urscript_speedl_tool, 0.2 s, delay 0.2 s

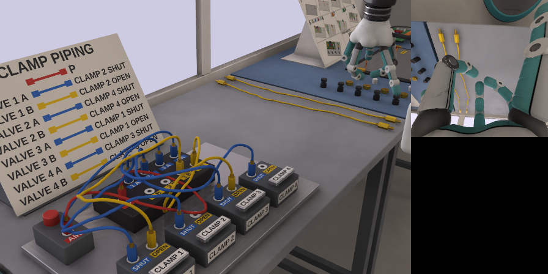R 394 394 1108, 0 100 6, -100 0 2, 18, tips 0 -17 132, 113 -37 129, 10 14 133, -10 14 133, -112 -36 130. Base. Camera 558, 0 45 89, 100 1 0

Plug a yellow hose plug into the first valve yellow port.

speedl(in_tool([-0.079, -0.139, 0.146, -0.05, 0.11, -1.24]), a=5)
rq_move(225)
set_thumb([0.000, 0.000, 0.000])
set_index([0.000, 0.000, 0.000])
set_middle([0.000, 0.000, 0.000])
set_ring([0.000, 0.000, 0.000])
set_little([0.000, 0.000, 0.000])
set_base([0.000, 0.000, 0.00])
